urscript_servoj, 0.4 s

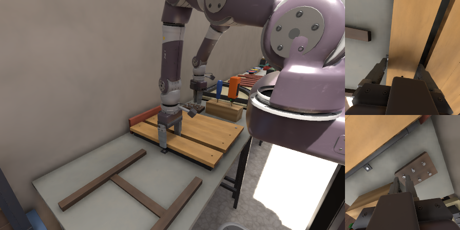R joints 15 55 22 72 0 32 -83, 510 -306 69, -1 0 -100, 93 -37 -1, 18. L joints -18 66 -6 112 1 7 16, 416 73 39, 0 0 -100, 0 -100 0, 84. Torso joints 788. Base. Camera 59 528 406, 55 -72 -41, -80 -60 -1
servoj([0.2554, 0.9569, 0.3791, 1.2507, -0.0006, 0.5628, -1.4482]) # right
rq_move(205) # right
servoj([-0.3133, 1.1458, -0.1024, 1.9613, 0.0255, 0.1291, 0.2863]) # left
rq_move(28) # left
set_torso([0.788])
set_base([0.000, 0.000, 0.0000])

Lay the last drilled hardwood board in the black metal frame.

servoj([-0.2356, 1.0193, 0.0945, 1.8980, 0.9434, 0.1607, -0.7000]) # left
set_base([0.000, 0.000, -0.0003])
